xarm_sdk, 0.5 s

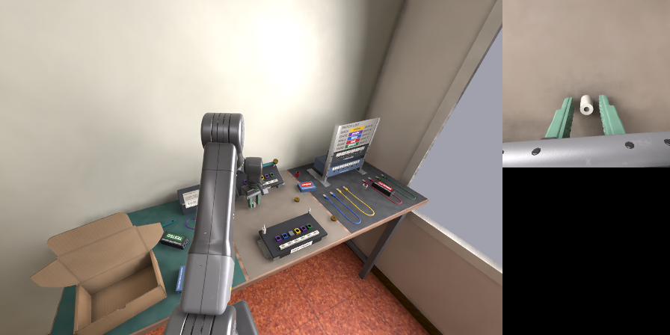R 558 -333 20, 0 0 -100, -19 98 0, 33. Base. Camera -87 -37 731, 75 -33 -57, -40 -92 0
arm.set_servo_cartesian([557.6, -332.7, 19.7, 179.8, -0.1, -168.9])
arm.set_gripper_position(257)
base.move(0.0, 0.0, 0.0)

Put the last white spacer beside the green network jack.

arm.set_servo_cartesian([557.5, -333.3, 25.9, 179.8, -0.2, -168.9])
arm.set_gripper_position(2)
base.move(0.0, -0.2, 0.0)
